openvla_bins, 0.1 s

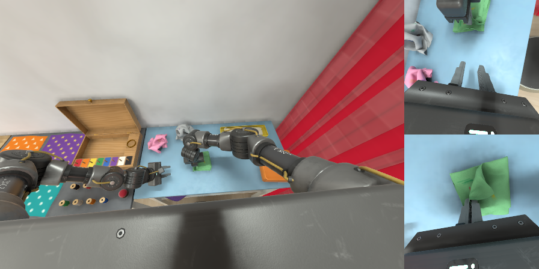R -38 174 853, 9 41 91, 99 -15 -3, 3. L -193 205 762, 47 9 88, 7 99 -14, 30. Base. Head -5 57. Camera 838, 0 -54 -84

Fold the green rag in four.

128 128 128 128 128 128 1 128 128 128 128 128 128 69 128 128 128 128 128
